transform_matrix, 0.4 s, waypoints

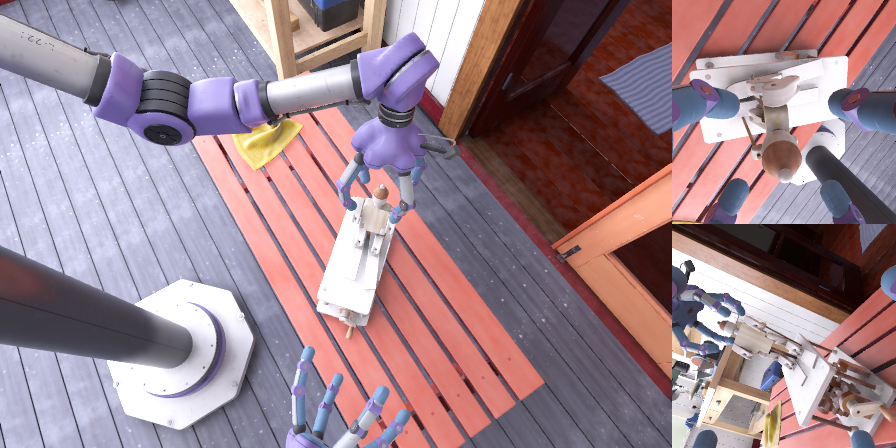R 615 -150 264, 51 86 -5, -31 13 -94, 195, tips 0 -110 179, 109 0 179, 0 110 179, -110 0 179. L 671 210 344, -7 -32 -95, 41 -87 26, 102, tips 0 61 179, 60 -1 179, 1 -60 179, -62 0 178. Camera 578 -162 1054, 0 40 -92, 100 -1 0
right matrix: 0.800 -0.313 0.511 0.615 -0.496 0.134 0.858 -0.150 -0.337 -0.940 -0.048 0.264; gripper: 0.195; thumb: 0.000 -0.110 0.179; index: 0.109 0.000 0.179; middle: 0.000 0.110 0.179; ring: -0.110 0.000 0.179
left matrix: 0.910 0.409 -0.066 0.671 0.369 -0.874 -0.317 0.210 -0.187 0.264 -0.946 0.344; gripper: 0.102; thumb: 0.000 0.061 0.179; index: 0.060 -0.001 0.179; middle: 0.001 -0.060 0.179; ring: -0.062 0.000 0.178

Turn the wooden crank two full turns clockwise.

right matrix: 0.800 -0.313 0.511 0.615 -0.496 0.133 0.858 -0.150 -0.337 -0.940 -0.049 0.264; middle: 0.000 0.109 0.179; ring: -0.109 0.000 0.179
left matrix: 0.913 0.407 -0.003 0.672 0.385 -0.866 -0.318 0.216 -0.132 0.289 -0.948 0.423; gripper: 0.110; thumb: 0.000 0.064 0.179; index: 0.064 -0.001 0.179; middle: 0.000 -0.065 0.179; ring: -0.065 0.000 0.179
